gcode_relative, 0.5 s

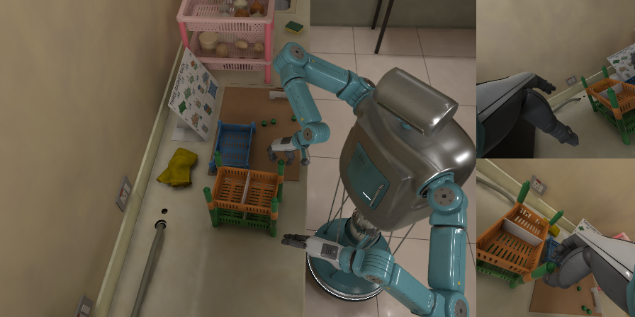R 394 -152 295, 0 0 -100, 69 -73 0, 36, tips 15 21 124, 21 72 125, 4 72 125. L 484 201 395, 18 -50 -84, -79 44 -43, 96, tips 16 13 123, 21 -104 125, 4 -107 125. Base. Camera 749 546 1418, -16 -56 -81, -93 35 -6

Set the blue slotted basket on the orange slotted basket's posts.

T1 G91 G1 X20.7 Y-63.0 Z22.9 A-1.2 B-1.2 C3.6 S26.7
T1 M100 (thumb) -0.1 4.9 0.0
T1 M100 (index) 0.1 -4.6 0.0
T1 M100 (middle) 0.1 -4.6 0.0
